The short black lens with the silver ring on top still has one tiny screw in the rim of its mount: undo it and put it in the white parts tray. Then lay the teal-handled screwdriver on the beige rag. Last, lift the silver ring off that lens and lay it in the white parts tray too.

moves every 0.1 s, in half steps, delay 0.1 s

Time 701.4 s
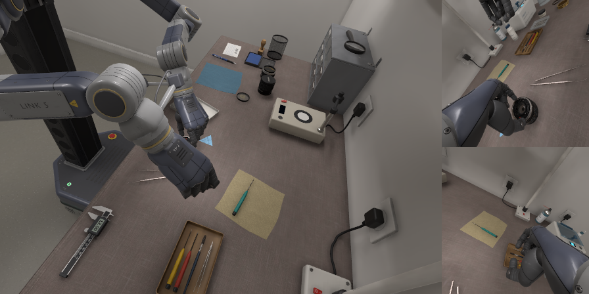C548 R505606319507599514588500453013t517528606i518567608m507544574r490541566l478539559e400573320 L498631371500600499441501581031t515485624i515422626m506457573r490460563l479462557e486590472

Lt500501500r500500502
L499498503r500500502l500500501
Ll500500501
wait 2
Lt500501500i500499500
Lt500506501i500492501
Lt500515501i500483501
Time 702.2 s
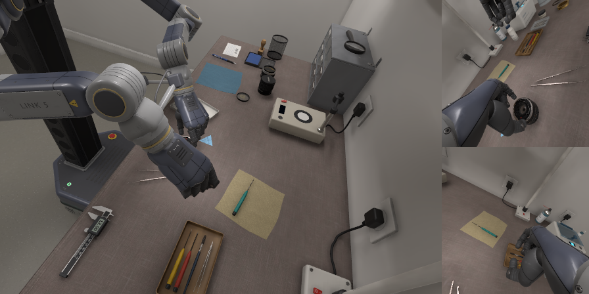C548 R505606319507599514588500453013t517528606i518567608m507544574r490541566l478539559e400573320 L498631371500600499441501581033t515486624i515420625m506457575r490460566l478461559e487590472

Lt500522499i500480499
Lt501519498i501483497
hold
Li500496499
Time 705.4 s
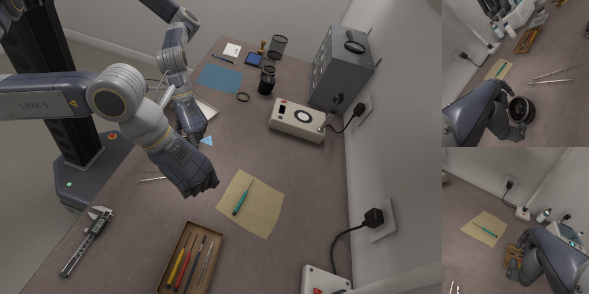C548 R505606319507599514588500453013t517528606i518567608m507544574r490541566l478539559e400573320 L498636371500600499441500581042t515492619i515414620m507457574r490460566l478461560e485592472

L501506502
L499504503
hold
L499498503
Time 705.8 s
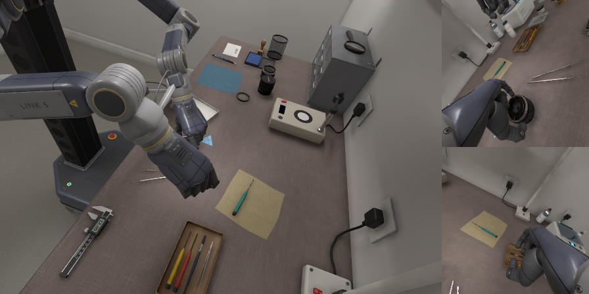C548 R505606319507599514588500453013t517528606i518567608m507544574r490541566l478539559e400573320 L498638371500600499441501581042t515492619i515414620m507457574r490460566l478461560e485593472

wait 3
Lt500495493i500505493
hold
Li501504493
Lt500499503i501502503m500500499r500500499l501500499
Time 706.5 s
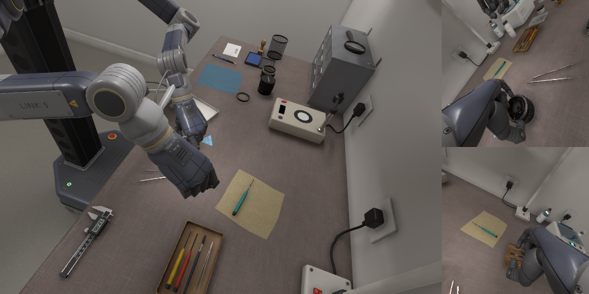C548 R505606319507599514588500453013t517528606i518567608m507544574r490541566l478539559e400573320 L498638371500600499441501581037t515488612i515417612m507457574r490460566l478461560e485593472

Lm500500497r500500497l501499498
Lt500497500i500504499l501500497
Lt500495496m500500497r500500497
Lm500500497l500500498
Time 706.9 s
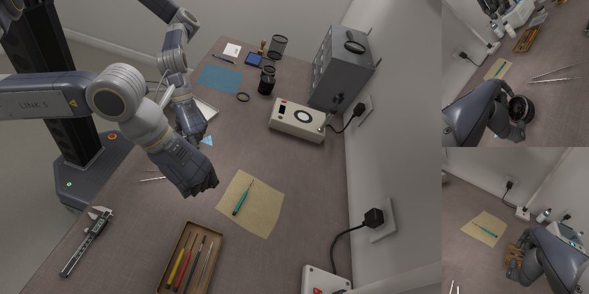C548 R505606319507599514588500453013t517528606i518567608m507544574r490541566l478539559e400573320 L498637371500600499441501581037t515489614i515418613m507457571r490460563l479461557e485593472

Lt500496498r500499498
hold
hold
L499498503
L499496503
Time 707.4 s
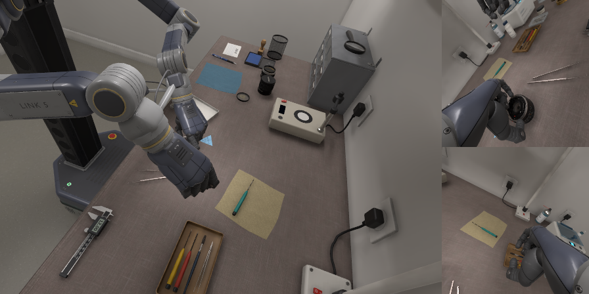C548 R505606319507599514588500453013t517528606i518567608m507544574r490541566l478539559e400573320 L498637371500600499441501581035t515487612i515418612m507457569r490459561l479461556e485593472

hold
Lm500500499r500500499l500499499
hold
hold
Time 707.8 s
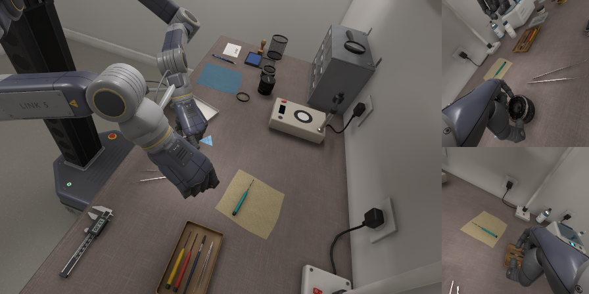C548 R505606319507599514588500453013t517528606i518567608m507544574r490541566l478539559e400573320 L498637371500600499441500581033t515486612i515420612m507457568r490459561l479460555e485593472

hold
L499498503
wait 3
L498496501
hold
L499496503
L499496503
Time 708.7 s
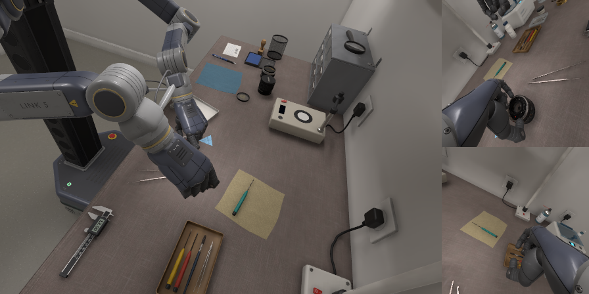C548 R505606319507599514588500453013t517528606i518567608m507544574r490541566l478539559e400573320 L498636371500600499441501581033t515486612i515420612m507457568r490459561l479460555e485593472

L499496503
hold
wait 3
L499496503
L499494503t500500497i500499497m499500506r500501506l500501505
